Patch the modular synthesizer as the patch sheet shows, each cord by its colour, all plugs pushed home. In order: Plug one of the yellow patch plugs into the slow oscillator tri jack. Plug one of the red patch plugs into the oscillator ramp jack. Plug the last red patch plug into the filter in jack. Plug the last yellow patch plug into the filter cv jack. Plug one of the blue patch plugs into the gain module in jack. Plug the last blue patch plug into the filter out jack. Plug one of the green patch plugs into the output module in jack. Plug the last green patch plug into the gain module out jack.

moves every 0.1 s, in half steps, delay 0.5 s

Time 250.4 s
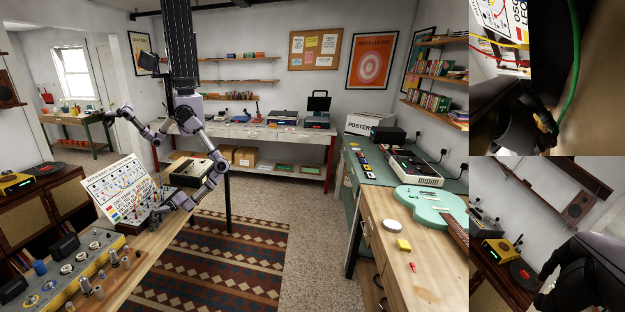C522 R254604677452588505412452496007t515531624i522562625m505544574r489540566l473538560e340640690 L382707503482561423594533504000t512463625i521445626m505457567r488459559l473462554e478640556

L479500511503508514500t502493498i500508497
L488504505502504506500i500507497r500500499
L496502502t502494499i500506498r500500499
Lr500500501
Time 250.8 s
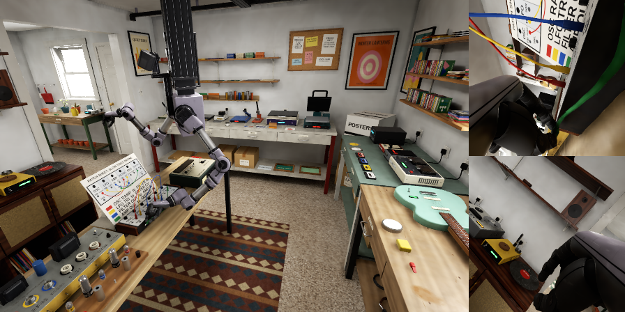C522 R254604677452588505412452496007t515531624i522562625m505544574r489540566l473538560e340640690 L375697508460558429584554497000t512463624i521445626m505456566r488459559l473461553e481636551

Lr500500501
L500502500t502494498
L498508502
L496514504
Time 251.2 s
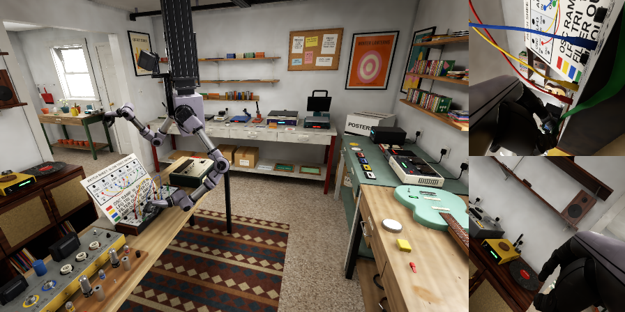C522 R254604677452588505412452496007t515531624i522562625m505544574r489540566l473538560e340640690 L371696510451556433578562495000t512463624i521445626m505456567r488459560l473461554e479637550

L496512504502500500500
L496510502t502495499m500500501l500501501
Lr500500501
Lm500500501
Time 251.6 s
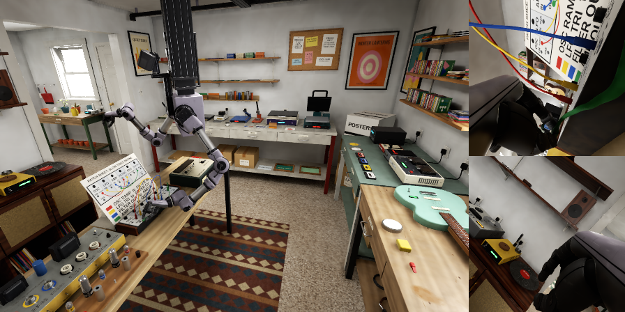C522 R254604677452588505412452496007t515531624i522562625m505544574r489540566l473538560e340640690 L371696510451556433578562495000t512463625i521445626m505456567r488459560l473461554e479637550

Lt503496499i499505498m500500501
hold
Ll500500501
L502500500500502500500t503495499i499507498m500500501r500501501
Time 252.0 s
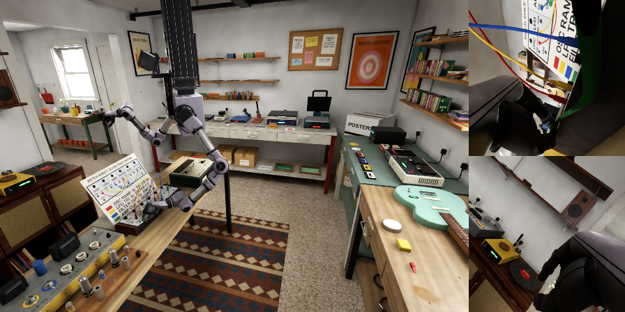C522 R254604677452588505412452496007t515531624i522562625m505544574r489540566l473538560e341640690 L370698510451556433578562495000t511462624i521445626m505456568r488459560l473461555e478639551

L512488497506506500500t504488496i499514494r500501500
L522474493514510501500t505480493i498522490m500500498r500500498l500499498
L524470491528508501500t505483494i499518492m500500497
L520476495538502502500t505489497i499511496m500500497r500499497
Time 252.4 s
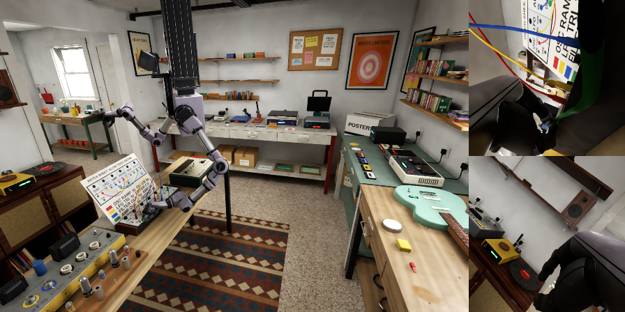C522 R254604677452588505412452496007t515531624i522562625m505544574r489540566l473538560e341640690 L370698510451556433578562495000t511462624i521445626m505456569r488459561l473462555e477639551

L512482503542496500500i499510496m500500497r500499497l500499498
L508486508542490496500m500500497
L506486510542484496500r500499498l500499498
L503488512540482496500m500499498l500500498
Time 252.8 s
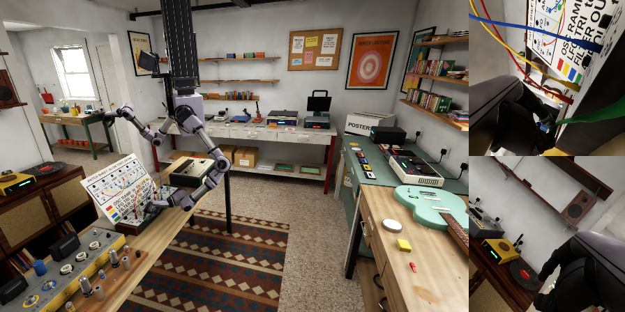C522 R254604677452588505412452496007t515531624i522562625m505544574r489540566l473538560e340640690 L373695510448561440578563496000t510462624i521447625m505456568r489459560l473461555e481634546

L501490514540482494500t506487496i499512495
L501488516540482494500t506488497i499511496l500500499
L501490516538484496500t506487496i499512495
L503492516532484497500t506485495i499514494
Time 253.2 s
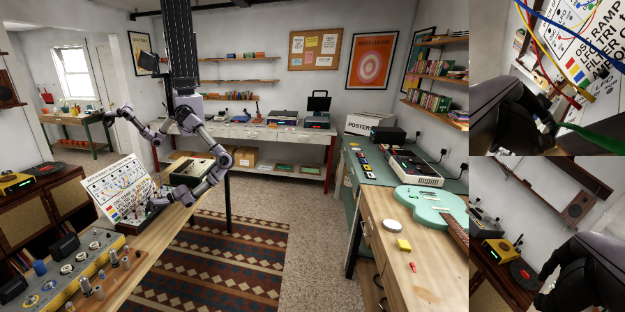C522 R254604677452588505412452496007t515531624i522562625m505544574r489540566l473538560e340640690 L376692511451578461578559520000t510462624i521446626m505456564r488458557l472460553e486626538

L503494516532484495500t506483494i499517492
L503496522538484496500t506480493i499519491
L503496526540484496500t506478492i498521490
L505496524540484494500t507476490i498523488
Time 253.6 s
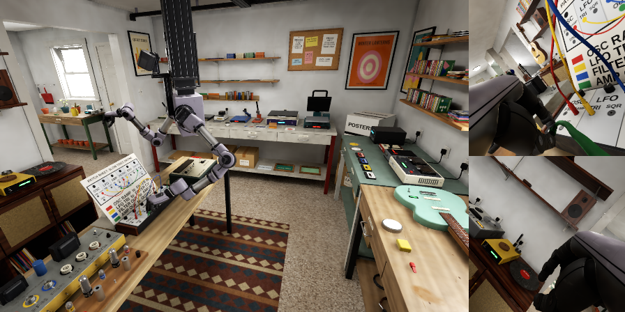C522 R254604677452588505412452496007t515531624i522562625m505544574r489540566l473538560e340640690 L377689515458589481576545547000t511462624i521446626m505455563r488457556l472460551e488626544

L507498528542484494500t507484494i498516492
L507498530542484496500t509482493i499518491
L507498530542484496500t510480492i498520490
L507500530542486498500t510477491i498522489
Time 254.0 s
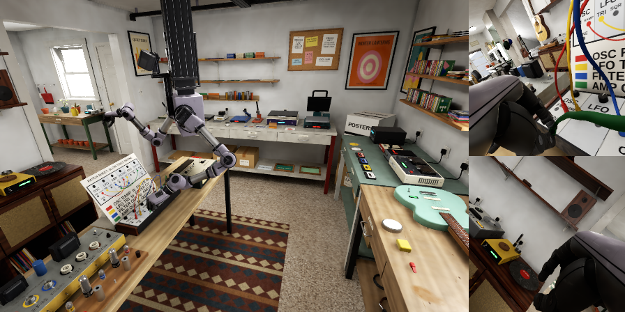C522 R254604677452587505412452496007t515531624i522562625m505544574r489540566l473538560e341640690 L377688520461592503570528566000t510462624i521447626m505455563r488457556l472460551e489630555

L504504534540488498500
L498508536532490497500
L488512536522492499500
L483518531510496500500t510481493i498519491
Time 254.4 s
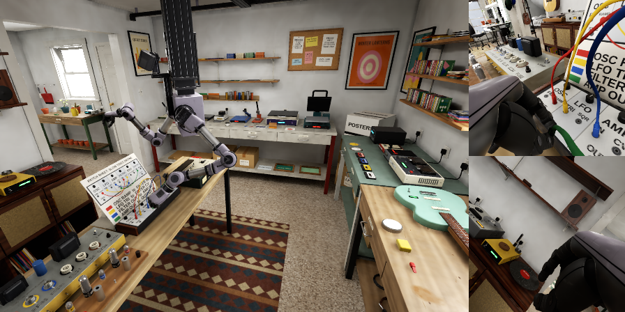C522 R254604677452588505412452496007t515531624i522562625m505544574r489540566l473538560e341640690 L379688528463589527562502578000t509461624i521447625m505455563r488457556l472460551e490629554

L483516521504500500500t510488496i499513494m500500499r500499499
L490508510t510490497i499511495
hold
Lt506488497
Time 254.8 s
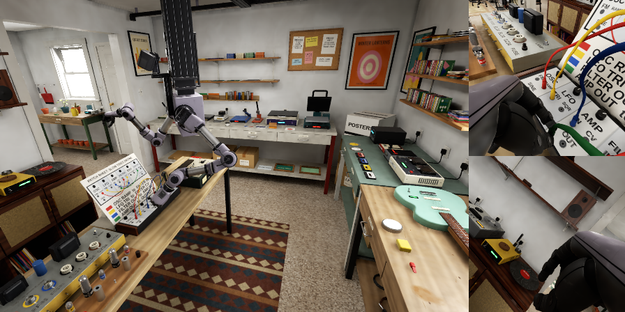C522 R254604677452588505412452496007t515531624i522562625m505544574r489540566l473538560e340640690 L379688536460579547555479581000t509461624i521447625m505455563r488457556l472460551e490629553

Li499512495
hold
hold
L500500500498500500500
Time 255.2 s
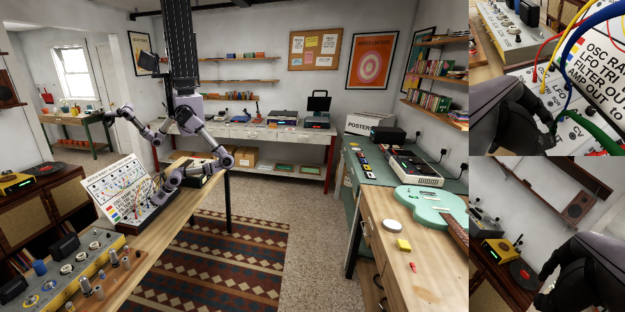C522 R254604677452588505412452496007t515531624i522562625m505544574r489540566l473538560e340640690 L376691540460577549554477581000t513463624i521446626m505455562r488456555l472460551e486635562

L500504498496500498500
L500508498496500496500t503487496
L500508498496500498500
L498506498
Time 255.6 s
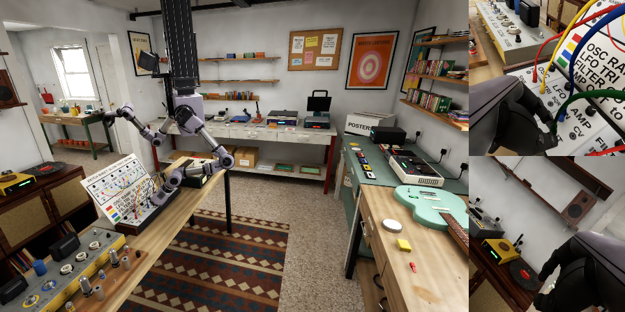C522 R254604677452588505412452496007t515531624i522562625m505544574r489540566l473538560e341640690 L376691540460577549554477581000t513463625i521445626m505455562r488456555l472460551e486635562

L500508500
L500508500
hold
Lt504486495i499513495
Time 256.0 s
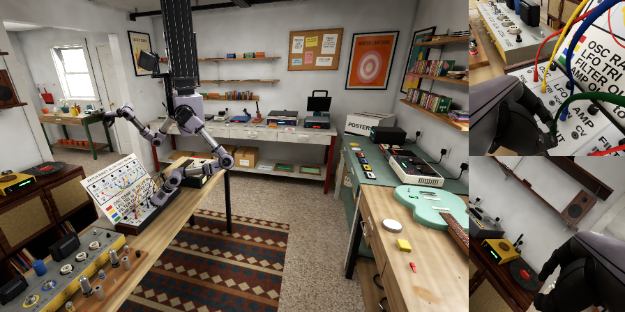C522 R254604677452588505412452496007t515531624i522562625m505544574r489540566l473538560e340640690 L376692540461579547554478581000t513463625i521445626m505455562r488456555l472460551e485636563

Lt504484494i499515494
Lt504482494i499517493
Lt504479492i498521490m500500501
L502506500t505477491i498523489
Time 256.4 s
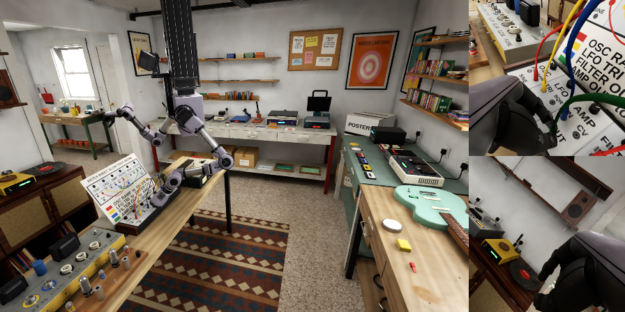C522 R254604677452588505412452496007t515531624i522562625m505544574r489540566l473538560e340640690 L376693539461579547554479582000t512463625i521446626m505455562r488456555l472460551e485637565

L502510500t506476490i498523488
L502512502t508477491i498522489
L502514502
L502518502
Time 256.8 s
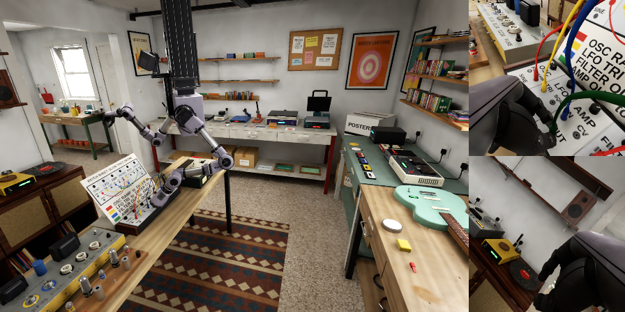C522 R254604677452588505412452496007t515531624i522562625m505544574r489540566l473538560e341640690 L376693539461579547554478582000t512462624i521446626m505455562r488456555l472460551e485637565

L502518502
L504518502
L504520502
hold
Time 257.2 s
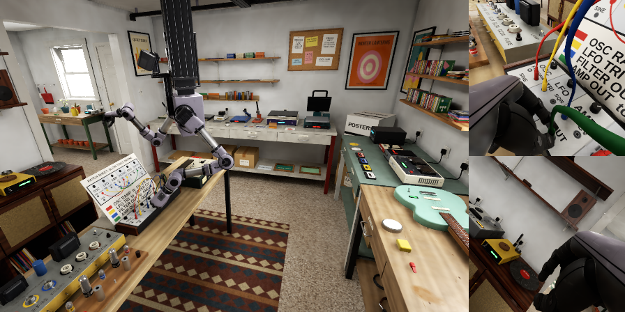C522 R254604677452588505412452496007t515531624i522562625m505544574r489540566l473538560e341640690 L376694539461579547554479582000t509461624i521448625m505455563r488456555l472460551e485637565

hold
hold
hold
L504514504t507477491i498520490
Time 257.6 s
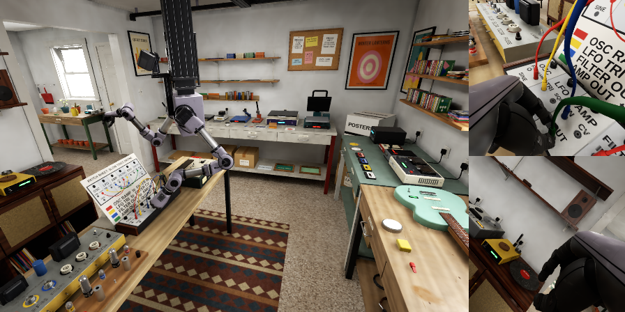C522 R254604677452588505412452496007t515531624i522562625m505544574r489540566l473538560e341640690 L376695539460579547554479582000t510462624i521448625m505455563r488456555l472460551e484638566

L504508504t503489497i499510496
L502502502t501500500i500501500
L502500500t501501500i500499500
L502498500t501501500
L502494502t501501500i500500499
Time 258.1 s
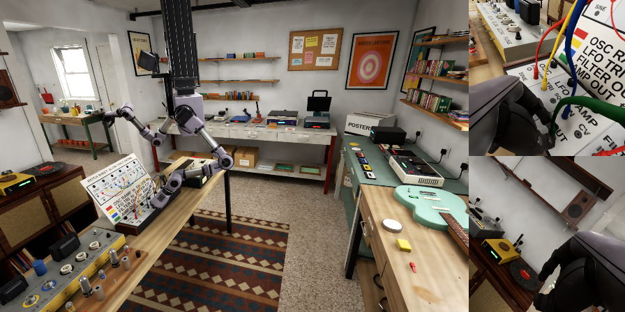C522 R254604677452588505412452496007t515531624i522562625m505544574r489540566l473538560e341640690 L376695539460579547554479581000t509462624i521448625m505455563r488456555l472460551e484638566

L502486502t501502500i500500499
L502482500t500504500i500498499
L502484500
L500492500t500502500i500498500
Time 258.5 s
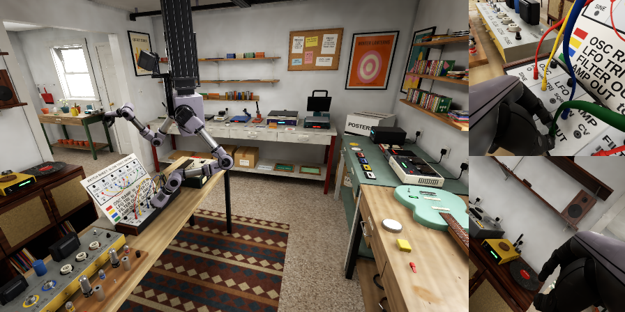C522 R254604677452588505412452496007t515531624i522562625m505544574r489540566l473538560e340640690 L376695539461579547554478582000t509464624i521446626m505455563r488456555l472460551e484638565

Li500499500
Lt501499500m500501502r500501502l500501501
Lt503499500i500499500m500501505r500502506l500501504
Lt505497500i500500501m500501511r501503510l501502509
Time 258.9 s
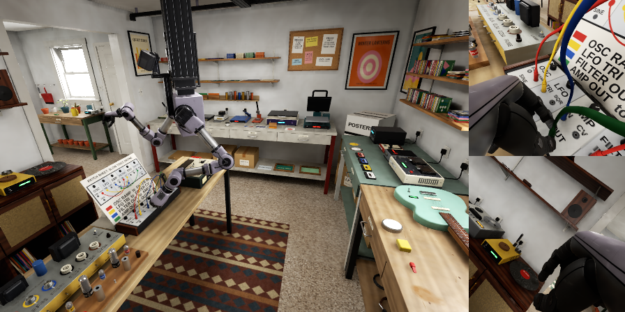C522 R254604677452588505412452496007t515531624i522562625m505544574r489540566l473538560e340640690 L376692540461579547554478582001t510466624i521444625m505455563r488456555l472460551e485637564

Lt505494500i500503501
Lr500501505
Lt501495500i499506500l500500501
Lt501498499i500504498
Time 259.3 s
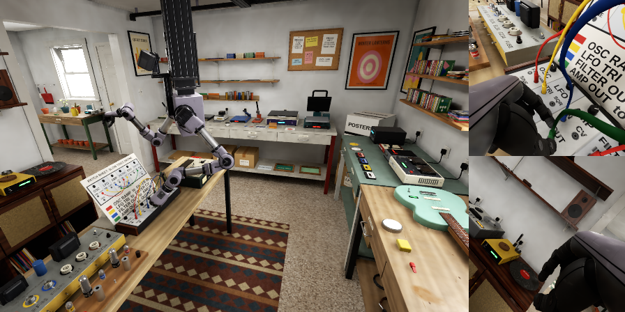C522 R254604677452588505412452496007t515531624i522562625m505544574r489540566l473538560e340640690 L376691540461579547554478582004t510468624i521442625m505455563r488457556l472460551e486636564

Lt501494498i500508497m500500498r500500499l500500498
Lt501489496i499511495m500500497r500500497
Lt501488496m500500497l500500497
Lt502487496i499511496m500500497r500500497
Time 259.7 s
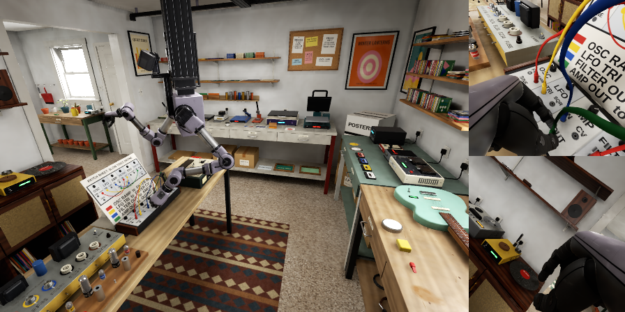C522 R254604677452588505412452496007t515531624i522562625m505544574r489540566l473538560e340640690 L376691540461579547554478582000t515464625i521443626m505456574r489460565l473462560e486636564

Li499511495m500500497r500500497l500500498
Lm500500497l500500498
Li499512495m500500497r500500497l500500498
hold
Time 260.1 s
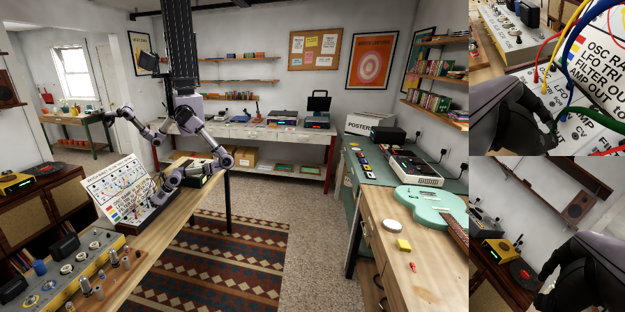C522 R254604677452588505412452496007t515531624i522562625m505544574r489540566l473538560e340640690 L376691540461579547554478582000t514463624i521446626m505456573r489460565l473462558e486636564

L500502500m500500497r500499497l500499498
L500504500
L500510502t503488496m500500497r500499498l500499498
L502514502m500499498r500499498l500499498
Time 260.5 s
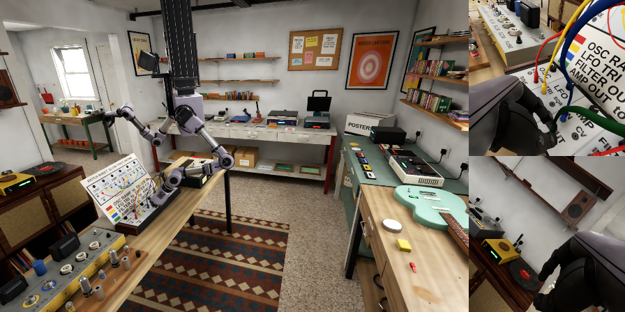C522 R254604677452588505412452496007t515531624i522562625m505544574r489540566l473538560e340640690 L376691540461579547554478582000t514462624i521446625m505456568r489460561l473462555e486636564

L504516502m500499498
L506518502r500499499l500499499
L506520504
L506522504
hold
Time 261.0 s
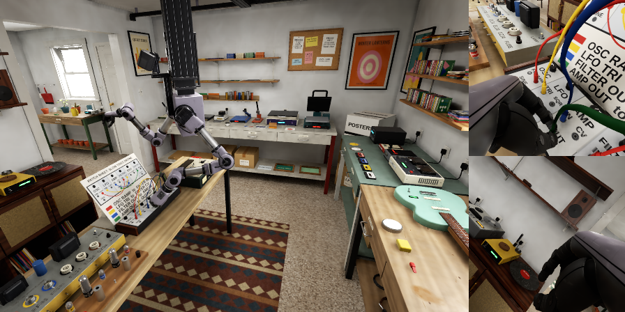C522 R254604677452588505412452496007t515531624i522562625m505544574r489540566l473538560e341640690 L376692540461579547554479582000t514462624i521446625m505456564r488459557l473461552e485637564

hold
hold
L506516504
hold
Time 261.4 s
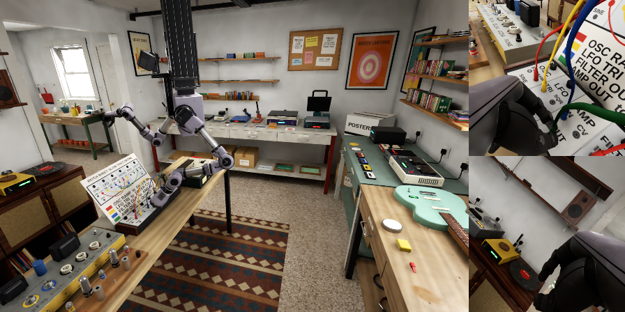C522 R254604677452588505412452496007t515531624i522562625m505544574r489540566l473538560e341640690 L376693540460579547554479582000t515463624i521446625m505455563r488458556l472460551e485637565

L508516504
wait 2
L504508502t501493498i500506498
L500502500t500499500i500501500
L500502500t500501500i500499500
L500502500t500501500
Li500499500
Lt500501500i500499500
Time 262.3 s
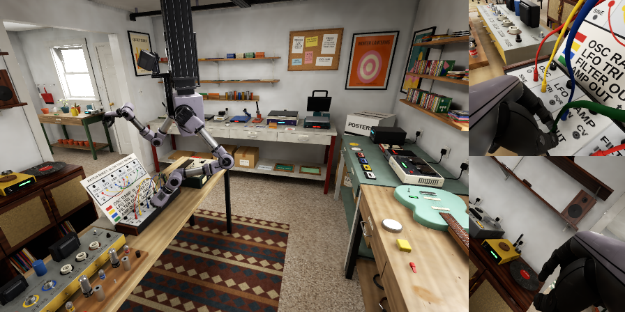C522 R254604677452588505412452496007t515531624i522562625m505544574r489540566l473538560e341640690 L376693540460579547554479582000t515463624i521446625m505455563r488458556l472460551e485637565

Lt501505500i501494500m500500501
Lt501506500i501492500m500501505r500502505l500501504
Lm500502507r500501505
Lt500501500i500497500m500501507r500500506l500501505
L502498496t499500500i500499500m500500506r500501506l500501504
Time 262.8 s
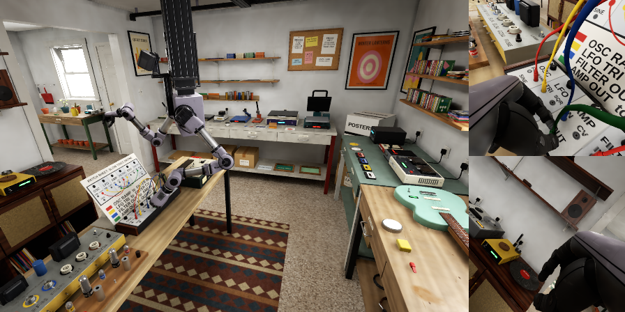C522 R254604677452588505412452496007t515531624i522562625m505544574r489540566l473538560e340640690 L376693539461579547554479582000t514465625i521445625m505455563r488458556l472460551e485637565

L515494483t500503500i501496500l500501504
L529486469t500507500i501493500m500500503r500501503
L536472460500498500500t500510500i501490500
L538462462500494500500t500511500i501490500
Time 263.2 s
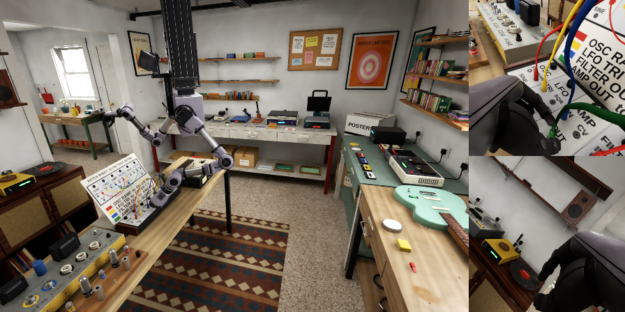C522 R254604677452588505412452496007t515531624i522562625m505544574r489540566l473538560e340640690 L376693539461579547554478582008t515470625i522438625m505456567r488459559l473461554e485637565

L533470473502478500500t500512500i501489500
L531484485502460498500t500512500i501489500
L530494493502450500500t500511500i501489500
L532496491500446500500
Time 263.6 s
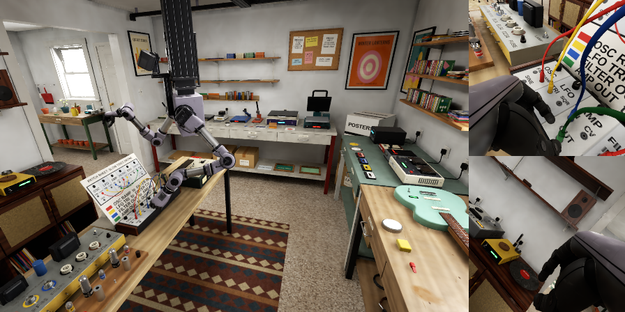C522 R254604677452588505412452496007t515531624i522562625m505544574r489540566l473538560e340640690 L379692536461579547554478582013t515473625i522433625m505457573r489460565l473462559e489631556

L533494489498448502500
L531490489498450504500
L535486490498450504500
L539484490496448504500
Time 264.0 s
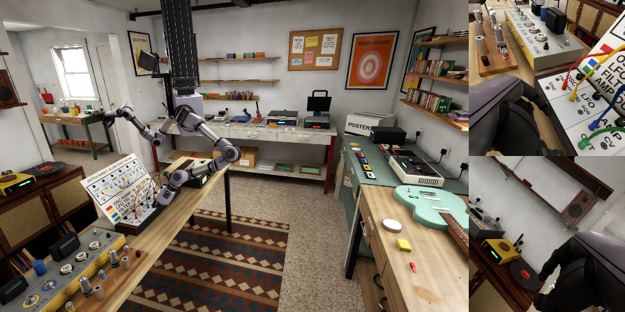C522 R254604677452588505412452496007t515531624i522562625m505544574r489540566l473538560e340640690 L387686529455580541540477589034t515487625i523420626m505457574r489460566l473462559e495616542

L541480490494448506500
L540478492494450508500
L542476492492450508500
L546472494490448510500
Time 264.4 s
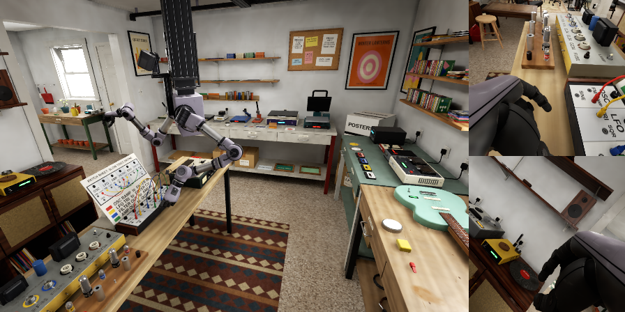C522 R254604677452588505412452496007t515531624i522562625m505544574r489540566l473538560e340640690 L393684526442579519502478597044t515494625i524413625m505457574r489460566l473462559e499620559

L548470498488450509500
L548468500488452509500
L550466502486452509500
L548466504486454509500
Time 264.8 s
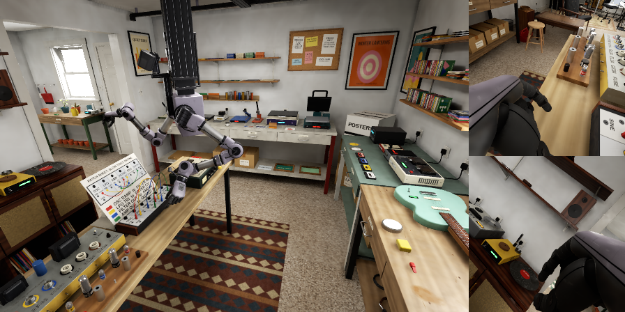C522 R254604677452588505412452496007t515531624i522562625m505544574r489540566l473538560e341640690 L402679523436576493466480592044t515494625i524413625m505457574r489460566l473462559e500623576

L540472504488462507500
L528480503490474506500
L514488501494486504500
hold
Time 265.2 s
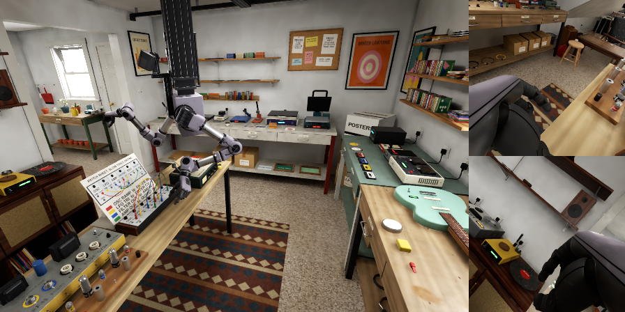C522 R254604677452588505412452496007t515531624i522562625m505544574r489540566l473538560e340640690 L413672521439570462435484574044t515494625i524413625m505457574r489460566l473462559e497623592

hold
hold
hold
hold
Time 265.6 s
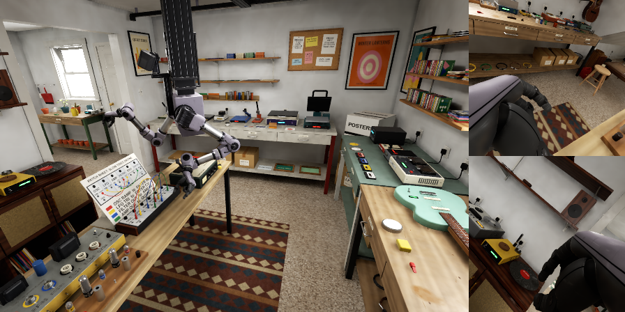C522 R254604677452588505412452496007t515531624i522562625m505544574r489540566l473538560e340640690 L422665521450562440417486554044t515494625i524413625m505457574r489460566l473462559e494623603

hold
hold
hold
hold
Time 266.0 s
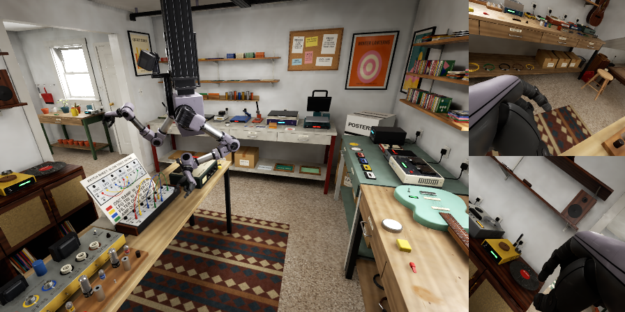C522 R254604677452588505412452496007t515531624i522562625m505544574r489540566l473538560e340640690 L422665521451561438416485553044t515494625i524413625m505457574r489460566l473462559e494623603

hold
hold
hold
hold
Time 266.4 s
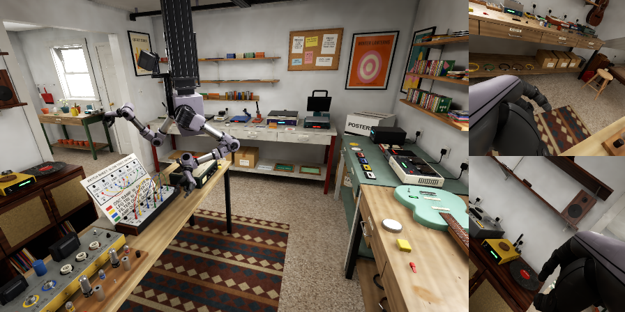C522 R254604677452588505412452496007t515531624i522562625m505544574r489540566l473538560e340640690 L422665521450561438416485553044t515494625i524413625m505457574r489460566l473462559e494623603

done
